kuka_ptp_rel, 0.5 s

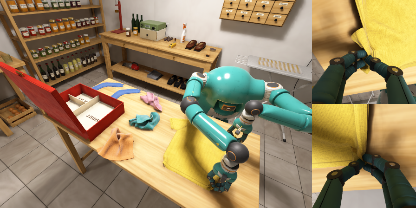R joints 121 42 -76 55 90 -91 -29, 680 -126 34, 8 -3 -100, 36 93 0, 0, tips 0 -7 145, 12 5 147, -12 4 147. L joints 121 42 -65 109 -81 99 -32, 419 -3 66, 0 0 -100, -60 -80 0, 0, tips 0 9 145, 12 -3 146, -12 -4 146. Torso joints 336. Base. Camera 1011 -368 714, -77 -12 -63, -19 98 5

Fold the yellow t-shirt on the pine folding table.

R: PTP_REL {A1 0.02, A2 1.50, A3 0.35, A4 1.44, A5 0.11, A6 -0.51, A7 0.00}
L: PTP_REL {A1 1.94, A2 -3.92, A3 -0.61, A4 -2.19, A5 0.42, A6 -0.12, A7 9.40}
